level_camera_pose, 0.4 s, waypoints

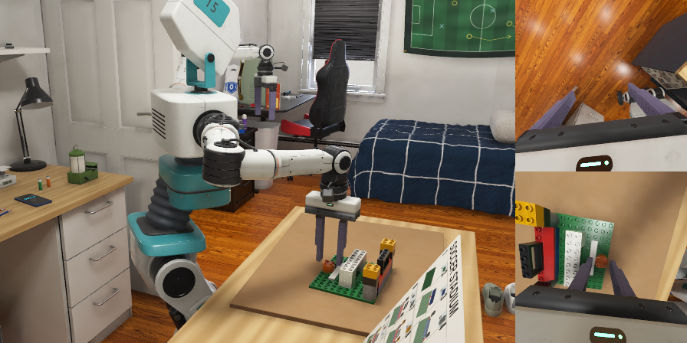R 191 556 1135, 0 100 0, -89 0 45, 42. L 35 343 2055, 0 100 0, 41 0 -91, 128. Base. Camera 610, 0 28 96, 100 -1 0
R548639534500600500411500545042 L509586764500600500541500409128 B500500500

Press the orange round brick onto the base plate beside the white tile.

R547621534500600500411500545082
